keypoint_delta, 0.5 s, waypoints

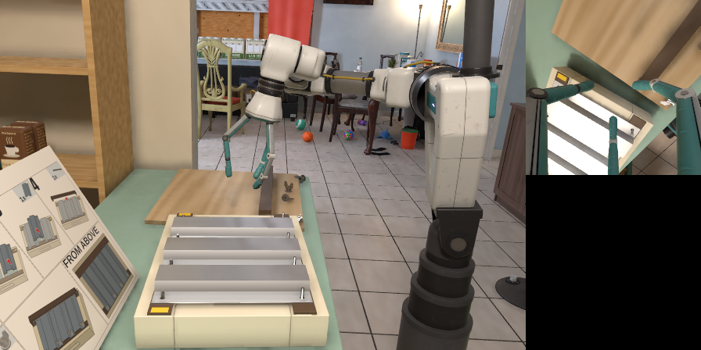R -24 342 992, -21 98 -2, 98 21 0, 73, tips 0 -43 200, 37 21 199, -38 21 199. Base. Camera 483, 1 32 95, 100 -4 0

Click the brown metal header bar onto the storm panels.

R533551711553526510549487503t500502500i499500501m502500501 B500500500
